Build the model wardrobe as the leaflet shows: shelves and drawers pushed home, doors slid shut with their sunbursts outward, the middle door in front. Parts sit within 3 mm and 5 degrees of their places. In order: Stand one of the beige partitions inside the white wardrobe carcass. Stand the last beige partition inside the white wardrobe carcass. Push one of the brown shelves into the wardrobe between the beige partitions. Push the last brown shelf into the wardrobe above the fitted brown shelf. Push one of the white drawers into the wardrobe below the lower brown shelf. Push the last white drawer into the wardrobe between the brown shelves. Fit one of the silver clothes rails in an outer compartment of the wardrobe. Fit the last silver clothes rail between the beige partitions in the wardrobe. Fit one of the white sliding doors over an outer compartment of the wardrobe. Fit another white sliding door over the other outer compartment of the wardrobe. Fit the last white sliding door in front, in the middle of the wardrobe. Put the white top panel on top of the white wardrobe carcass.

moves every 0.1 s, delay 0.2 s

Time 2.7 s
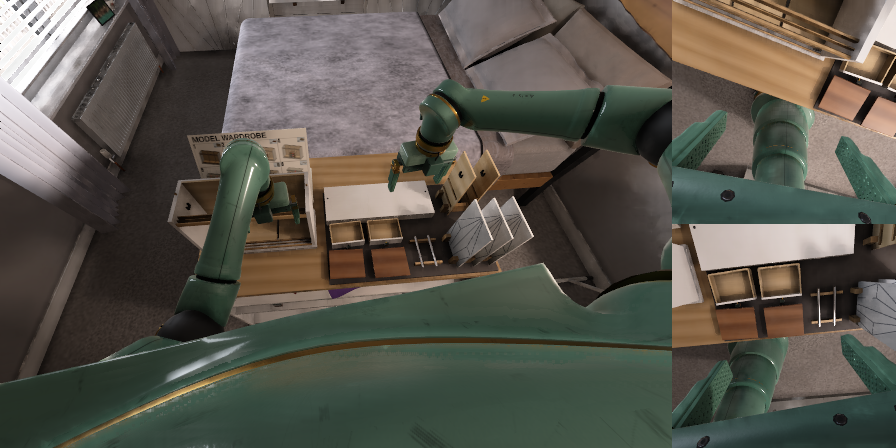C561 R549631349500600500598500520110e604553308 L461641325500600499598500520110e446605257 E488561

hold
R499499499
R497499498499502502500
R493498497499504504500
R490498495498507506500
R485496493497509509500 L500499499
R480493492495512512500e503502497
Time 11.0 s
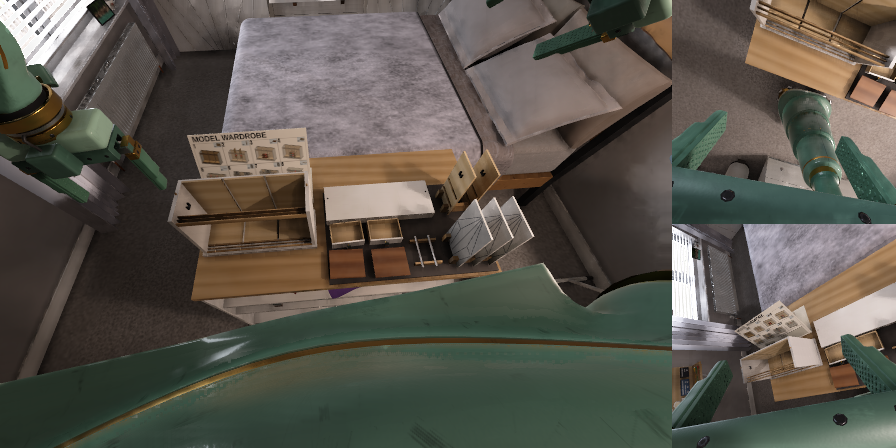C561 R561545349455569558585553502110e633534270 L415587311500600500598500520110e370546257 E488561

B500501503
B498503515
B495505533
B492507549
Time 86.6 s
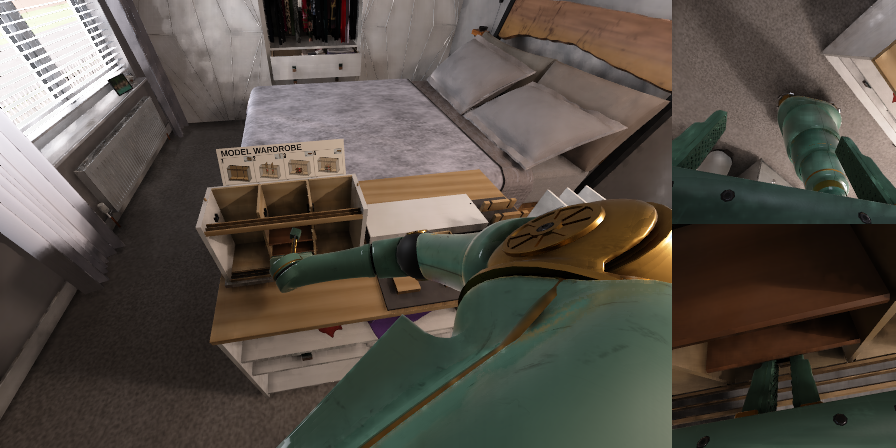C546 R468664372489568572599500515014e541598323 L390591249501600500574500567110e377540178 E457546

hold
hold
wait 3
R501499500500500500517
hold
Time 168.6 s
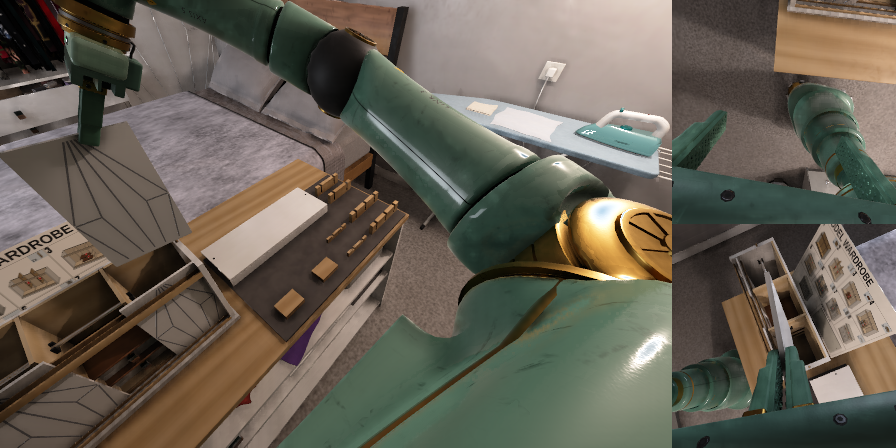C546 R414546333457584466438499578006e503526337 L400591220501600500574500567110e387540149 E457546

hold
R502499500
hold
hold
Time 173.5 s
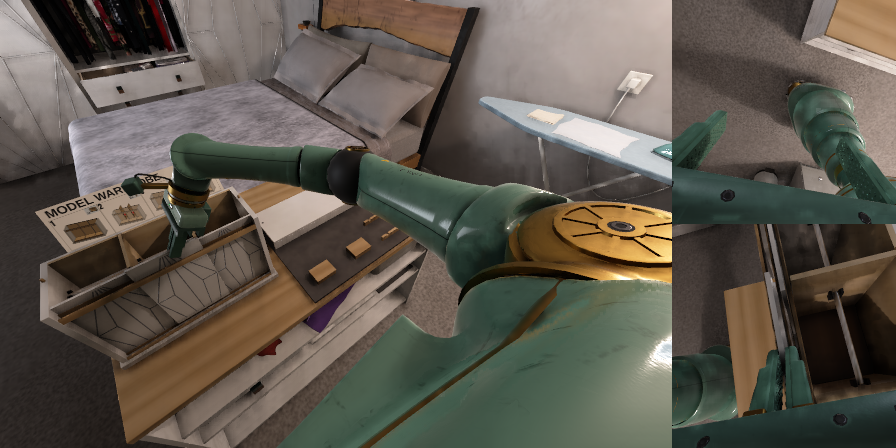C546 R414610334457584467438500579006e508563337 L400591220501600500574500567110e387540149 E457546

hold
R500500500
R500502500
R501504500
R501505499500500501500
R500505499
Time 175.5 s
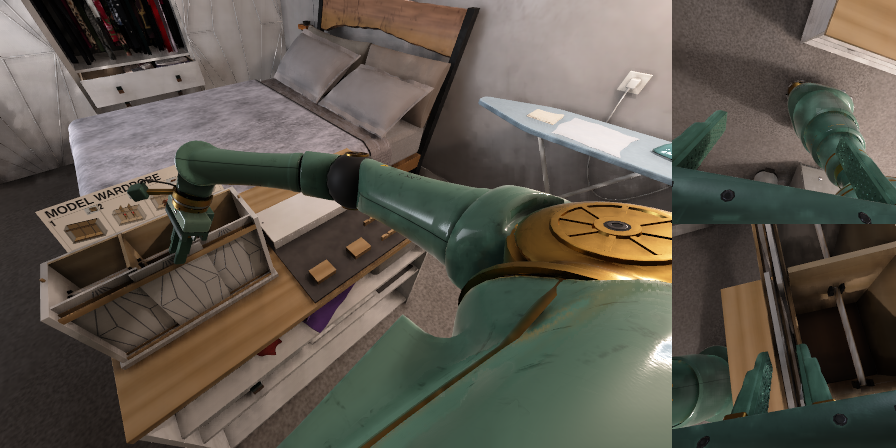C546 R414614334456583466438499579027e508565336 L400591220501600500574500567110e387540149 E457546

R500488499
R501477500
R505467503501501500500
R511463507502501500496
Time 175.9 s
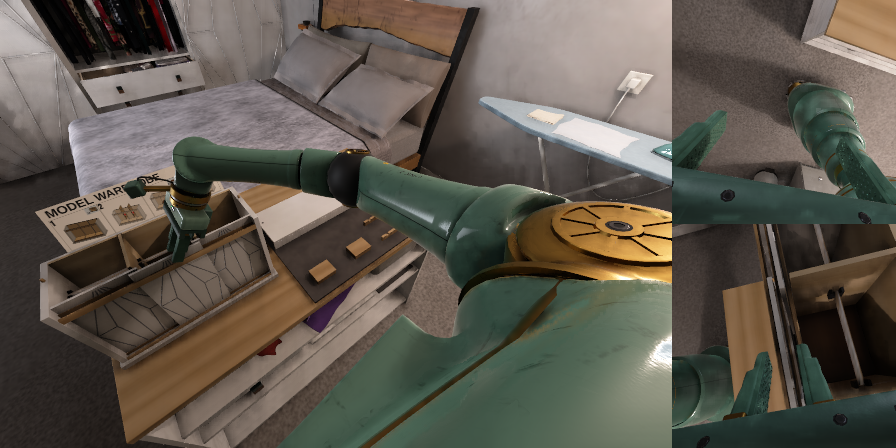C546 R414611334456584466438499578027e509564336 L400591220501600500574500567110e387540149 E457546

R526473516504503499500
R539488525506505498500
R546498530508506498500
R547504531509506498500
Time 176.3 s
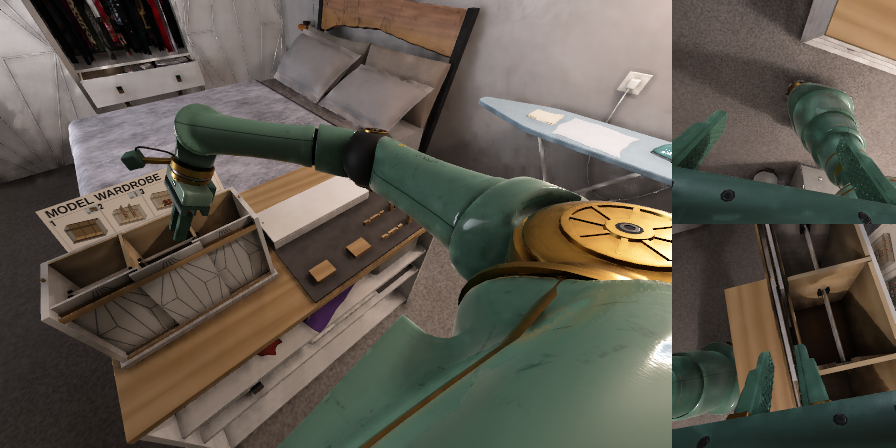C546 R422599339456585472441496581023e515558342 L400591220501600500574500567110e387540149 E457546

R547507530508506498500
R547507530508506497500
R548507531509506497500e544493504
R548507531509506497500
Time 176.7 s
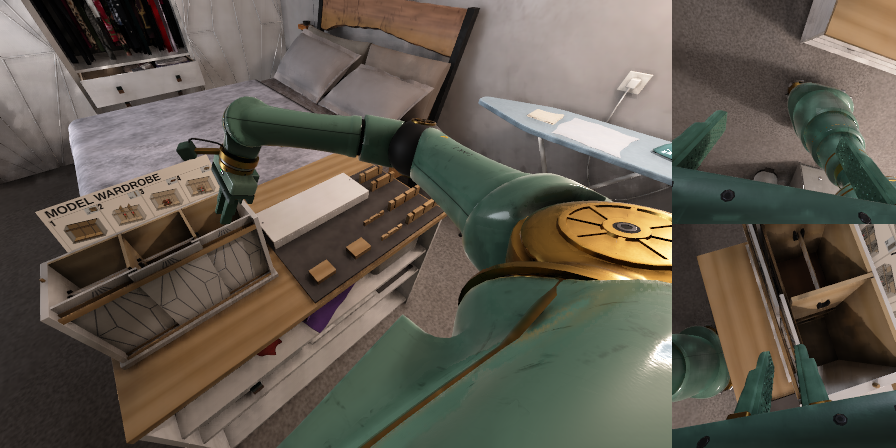C546 R441600352456589487449487585023e534557347 L400591220501600500574500567110e387540149 E457546

R548506531508507498500
R547506530508507498500
R546506530508506498500
R547506531508506497500
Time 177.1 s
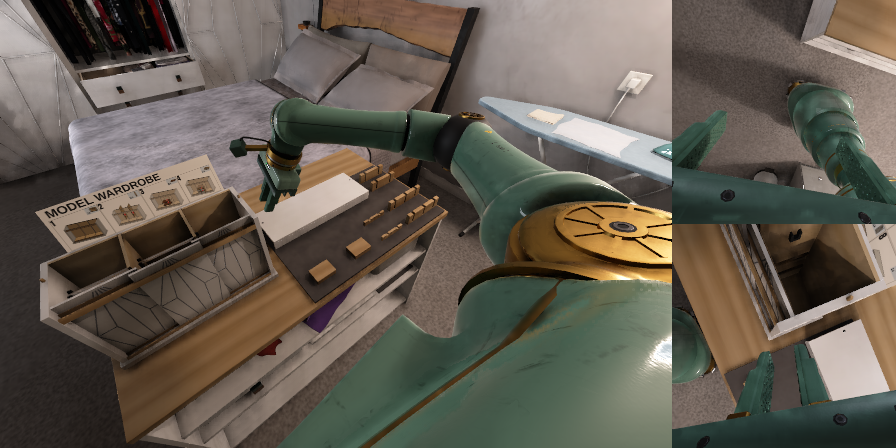C546 R462603365459591503457477587023e553555347 L400591220501600500574500567110e387540149 E457546

R548505531509506497500
R548505530509506498500
R547505530509506498500
R543505528508506498500
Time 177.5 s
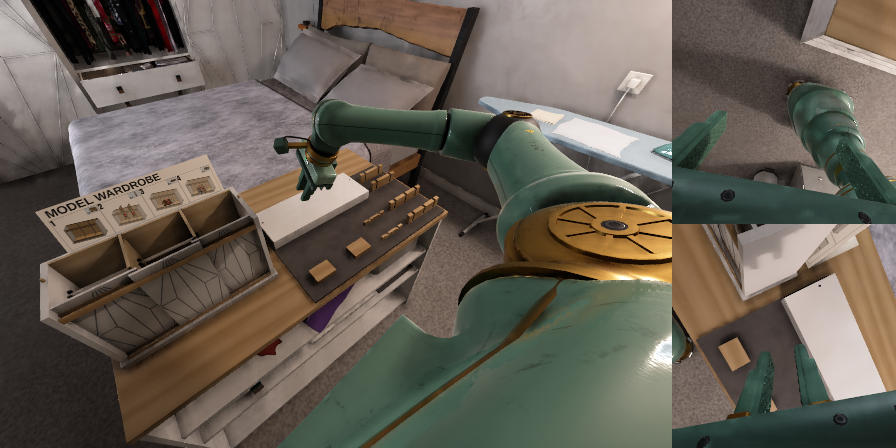C546 R482605378463591518463468587023e569553344 L400591220501600500574500567110e387540149 E457546

R534504522506505498500
R523502515504504499500
R512501508502502499500
hold
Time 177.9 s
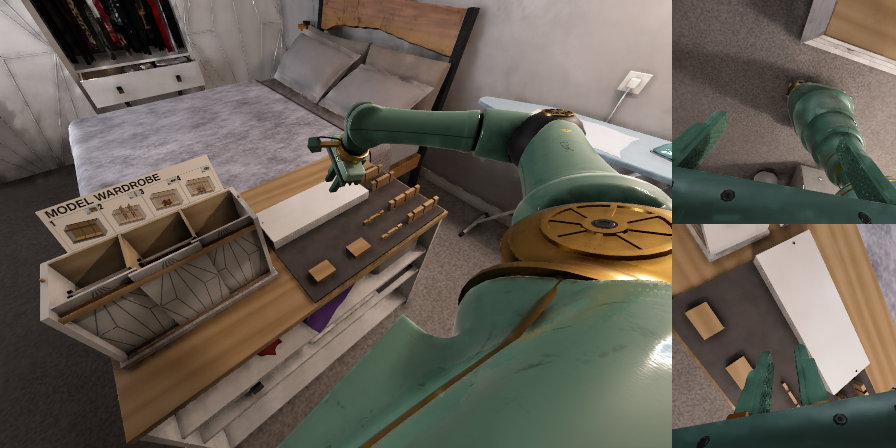C546 R498607388467589530469460586023e580550339 L400591220501600500574500567110e387540149 E457546

hold
R500499499
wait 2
B500497501
B500492503
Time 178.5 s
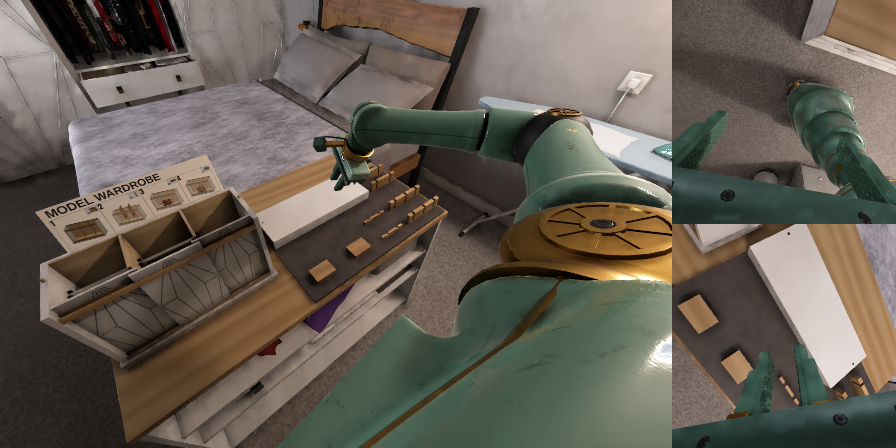C546 R500607390468589531470459586023e582550338 L400591220501600500574500567110e387540149 E457546

B499486505
B499480507
B499475509
B499470510
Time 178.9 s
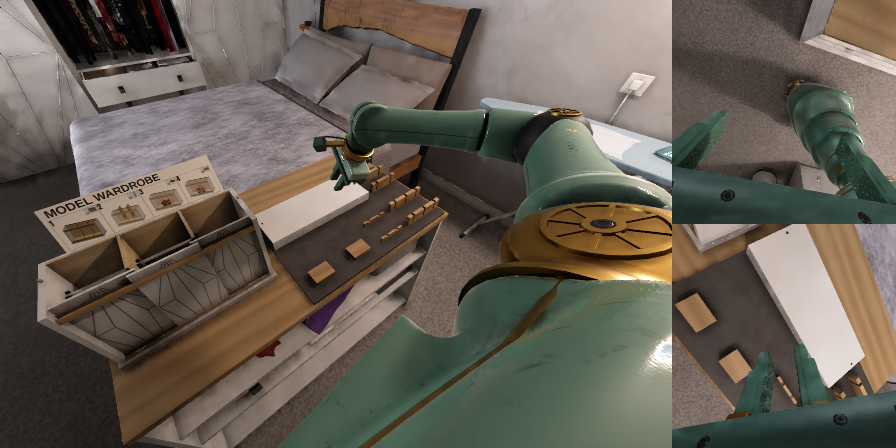C546 R501607390468589531470459586023e582550339 L400591220501600500574500567110e387540149 E457546

B499466512
B499461514
B499458515
B498454516
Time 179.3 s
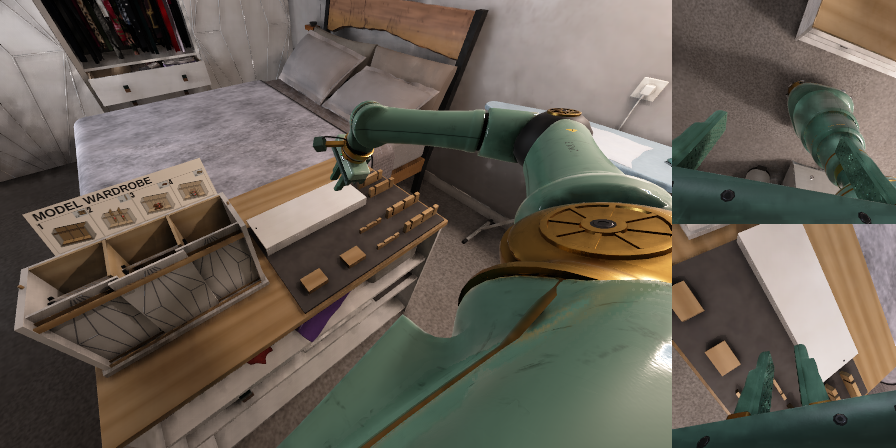C546 R501607390468589531470459586023e582550339 L400591220501600500574500567110e387540150 E457546

B498450517
B499448518
B499447519
B498446519
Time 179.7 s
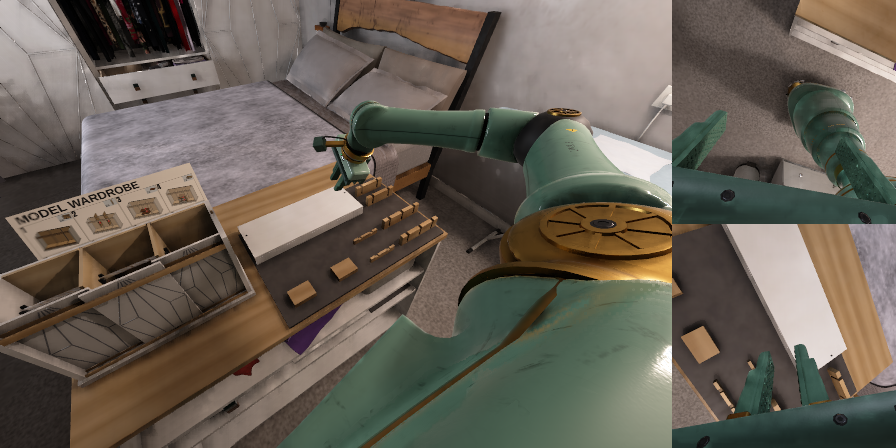C546 R501607390468589531470459586023e582550339 L400591220501600500574500567110e387540149 E457546

B498445519
B498446519
R500500500 B499446519
B499447518
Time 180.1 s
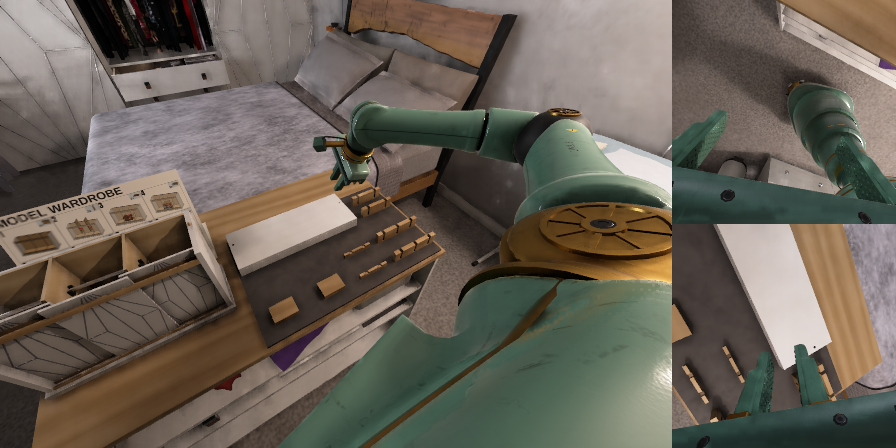C546 R500607390468589531470459586023e582550339 L400591220501600500574500567110e387540149 E457546

B498450517
B498452517
B499454516
B499458515
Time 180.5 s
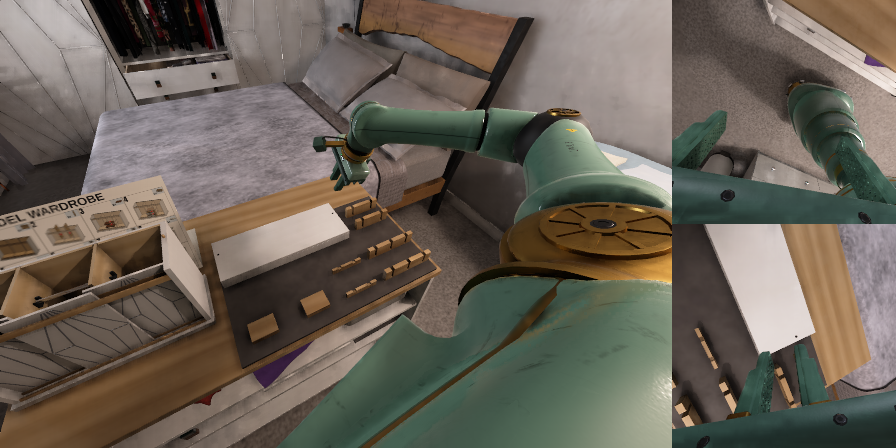C546 R500607389468589531470459586023e581550338 L399591220501600499574500567110e387540149 E457546

B499463513
B499467512
B499471510
B499477508
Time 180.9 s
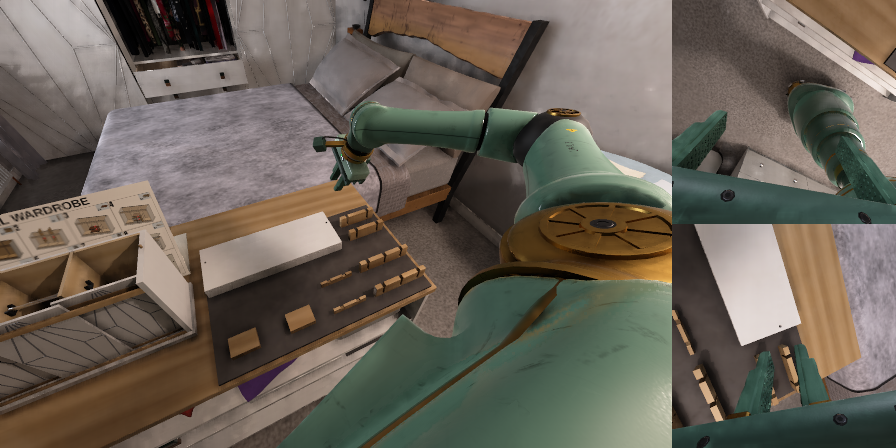C546 R500607389468589531470459586023e581550338 L399591220501600499574500567110e387540149 E457546

B499482506
B499487504
B500493502
hold
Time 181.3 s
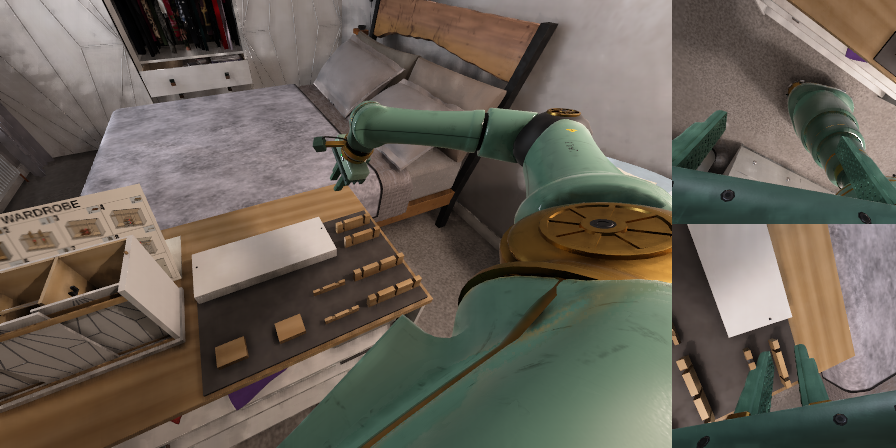C546 R500607389468589531470459586023e581550338 L399591220500600499574500567110e387540149 E457546

hold
hold
hold
hold
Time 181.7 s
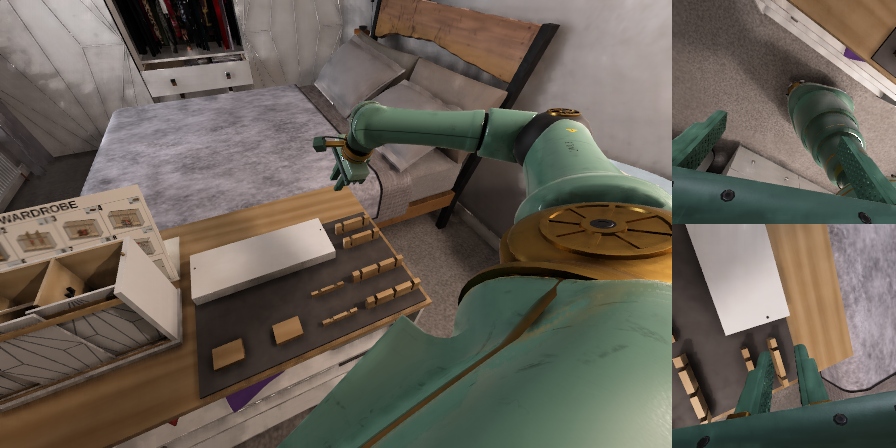C546 R500607390468589531470459586023e582550339 L400591220501600500574500567110e387540149 E457546

R500502500 L500502500
R500507500e500510500 L500507500e499509501
R500515499e500520500 L500514500e499519501
R500523499e500526500 L500522500e499525501
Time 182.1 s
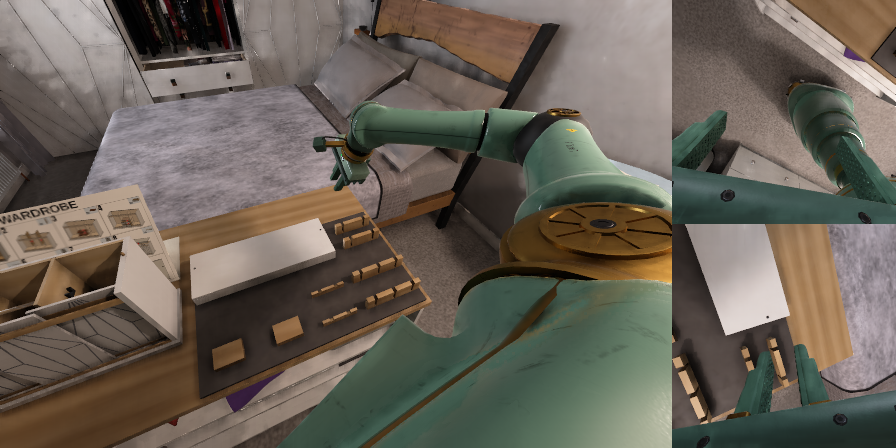C546 R500608390468589531470459586023e581550339 L399591220501600500574500567110e387540149 E457546

R500525501e499526501 L500525500e499524500
R500526500e499526501 L500526500e499524500
R500521500e500523501 L500521500e499523501
R500518500e500521501 L499519500500500499500e498522501
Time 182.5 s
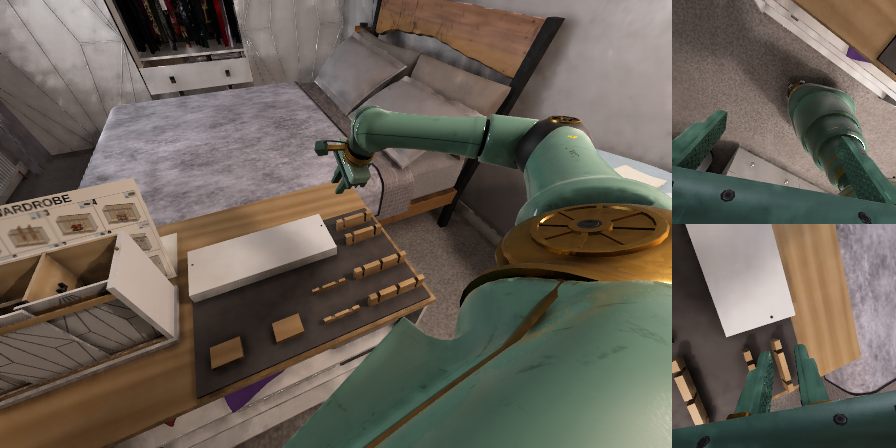C546 R501609388468589531470459586023e583552337 L401593219501600499574500567110e388541148 E457546

R501521499e500522501 L499522500499500499500e497524503
R501521500e500521501 L499523501499500499500e496523504
R500519500e500520502 L499523502499500499500e496522504
R500520500e500522502 L498525502499500499500e496523505
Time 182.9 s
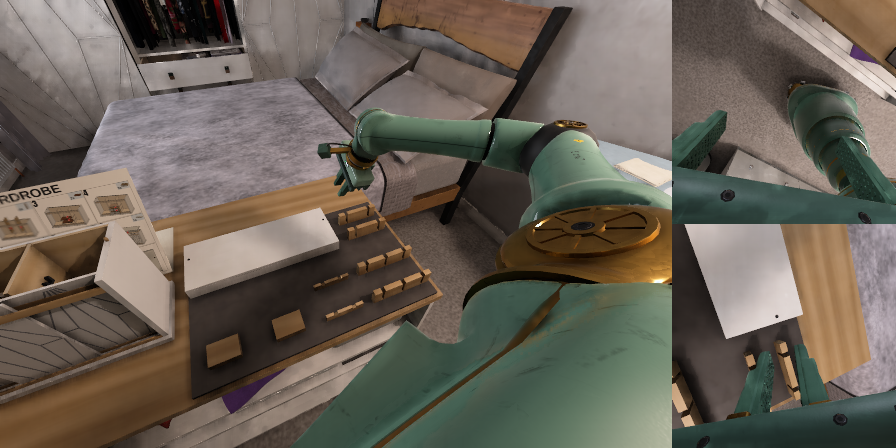C546 R503609386468589531470459586023e585553336 L402593217501600499574500567110e389543147 E457546

R500521499e501523501 L498525501498500499500e496524505
R500515500e501519501 L499520501e496521504
R500507500e501514501 L500512501499500499500e497515502
Re502507500 L500504500
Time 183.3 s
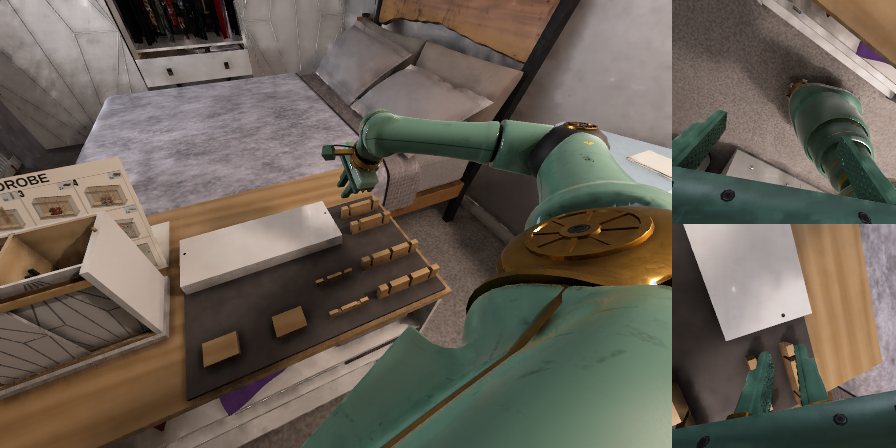C546 R505609384468589531470459586023e587553334 L403595216503600497574500567110e389543146 E457546

hold
hold
hold
hold
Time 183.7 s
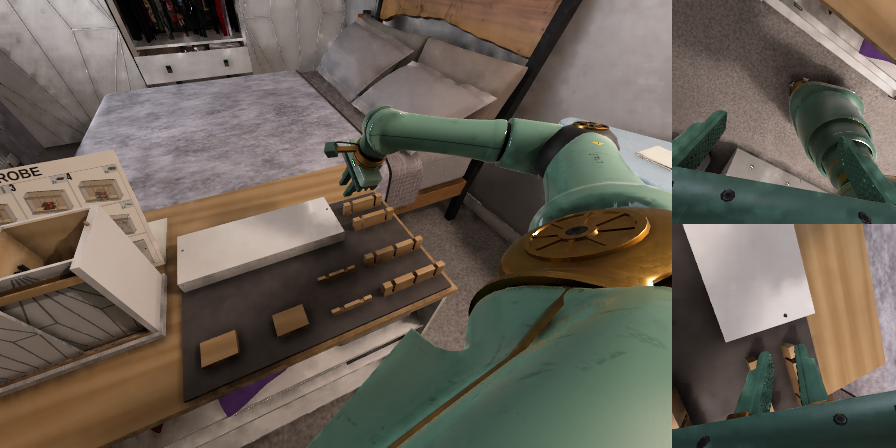C546 R506607383468589531470459586023e589552333 L404593215504600496574500567110e389543146 E457546

E506498
E528492
E560483
E593474
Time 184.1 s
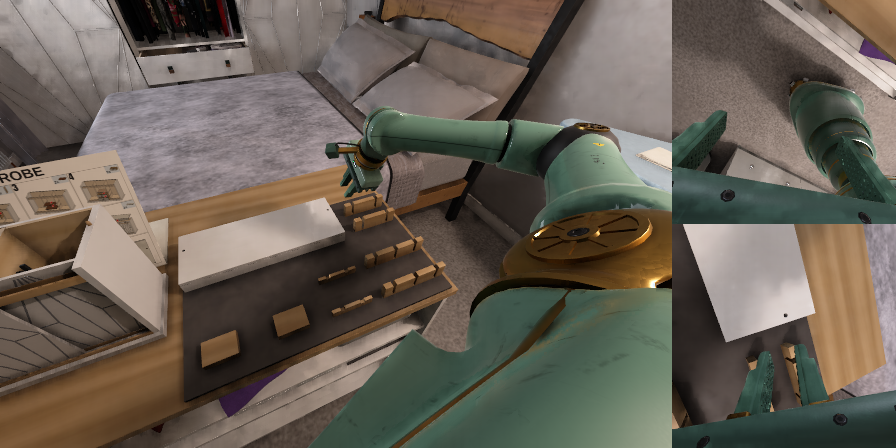C546 R508607383468589532471459586023e590553332 L404593216504600496575500566110e388543147 E458546

E616468
E623467
E611470
E583478
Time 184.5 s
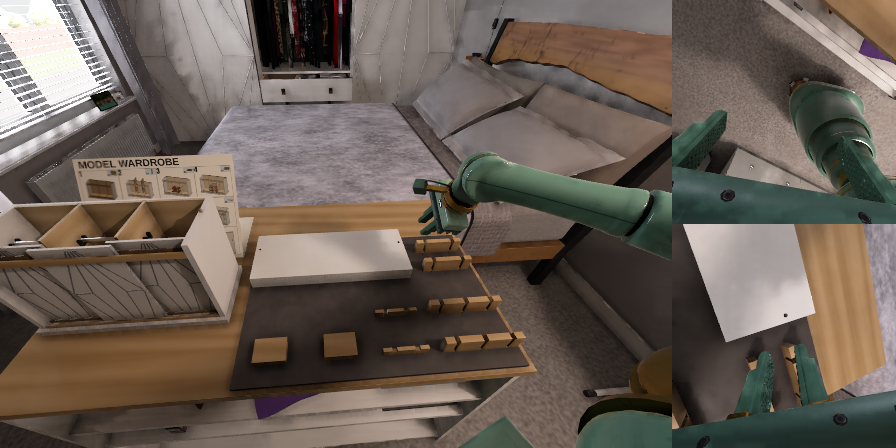C540 R565609367482589541506459591023e622555289 L406596252502600495594500533110e366545194 E480540

R500500499
hold
hold
hold
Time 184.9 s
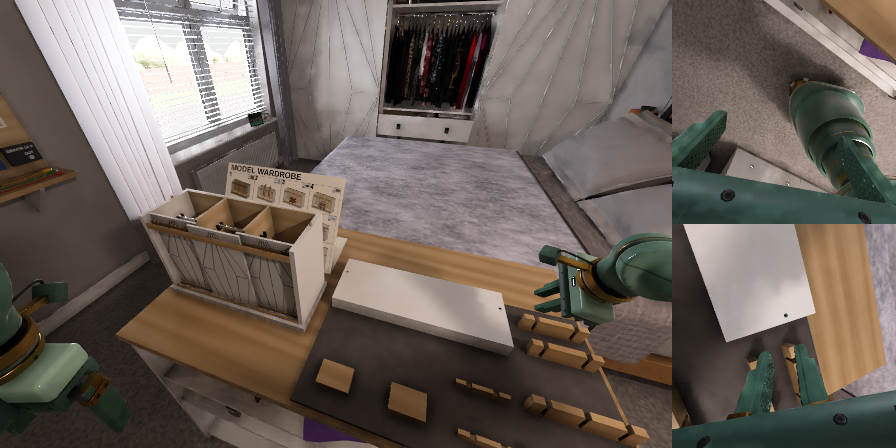C534 R608611336497589545536459584023e635557244 L420598281500600494600500499110e362547241 E500535

hold
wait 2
R500508503499500500500 L513501508502500499500
R501519506498500500500 L528503518503501499500
R501530510496500500500 L541505527505501498500
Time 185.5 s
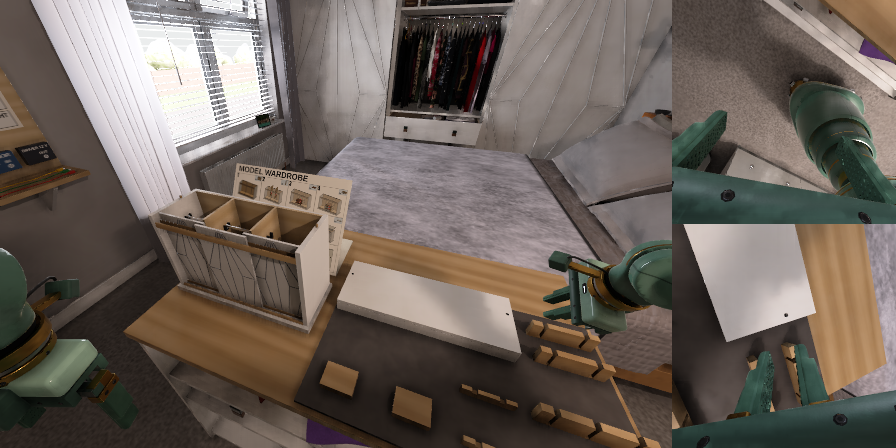C534 R610611334498589545537459583023e635557242 L420598282500600494600500498110e362547243 E500534

R501536512496501500500 L547505530506501498500
R501536511496501500500 L549505530508502497500
R502533510497500500500 L551504530510502496500
R503527510 L552504530512502495500
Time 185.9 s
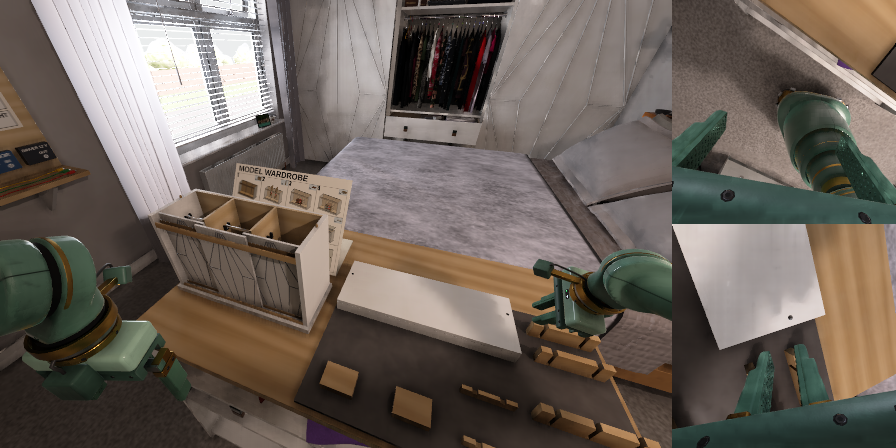C534 R610623338498591541538463585023e632564247 L436600292502600500600498497110e370556262 E500534

R503522509499500500500 L552504530513503495500
R501512505 L552504529514503495500
L553504529516503494500e539526525
L553503528517503493500e539530519
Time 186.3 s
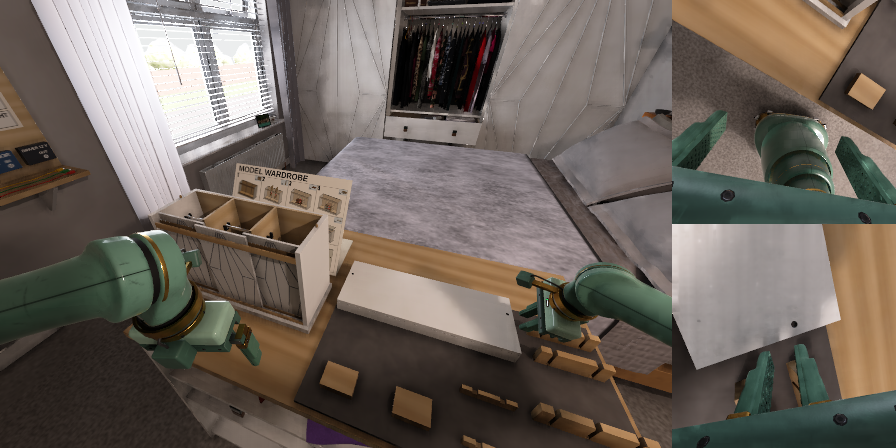C534 R611635343498593537538466586023e628571253 L457602305508598516599493492110e384563280 E500534

L553503527518504493500
L551502526519504493500
L548501524520504493500
L546502523519504493500
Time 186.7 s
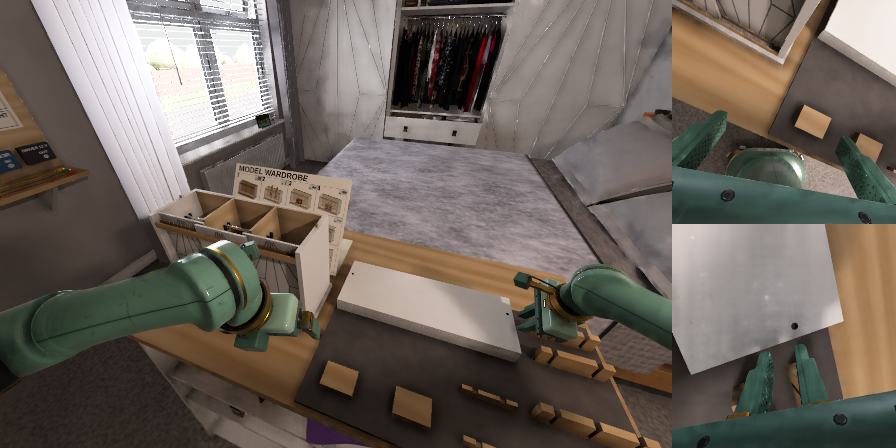C534 R611636343498593537538467586023e628572253 L480604317517591537598487485110e402574290 E500534

L547502524519504493500
R500500500 L545504528519504493500
L543507531518504493500
L535509532515503494500
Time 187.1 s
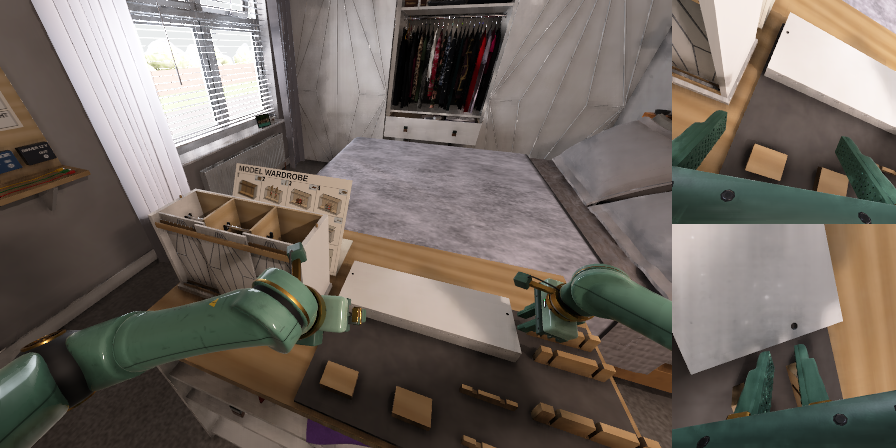C534 R611636343498593537538466586023e628572253 L501605327528577558596483476110e417584291 E500534

L526511531512503495500
L517512530509502497500e508498502
L512513529507502498500e507496503
L508514529505501498500e507497503
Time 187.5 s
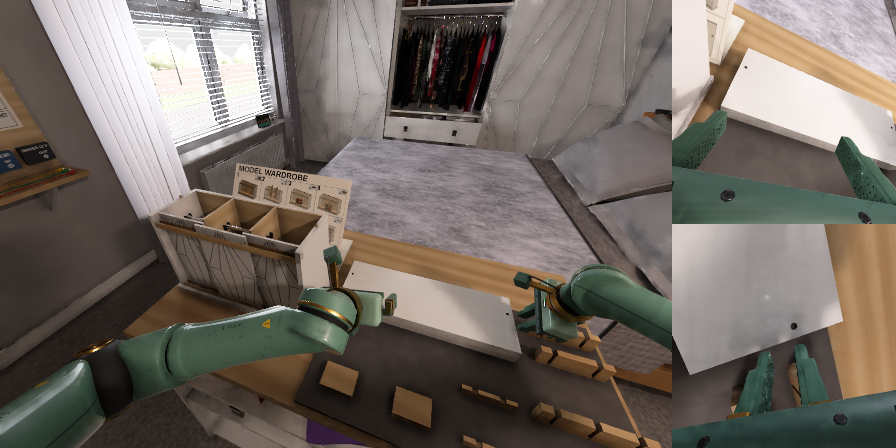C534 R611636343498593537538466586023e628572253 L516609340537561571593481468110e426589291 E500534

L505516530503501499500
L502517531502501499500
L499517531
L497518531
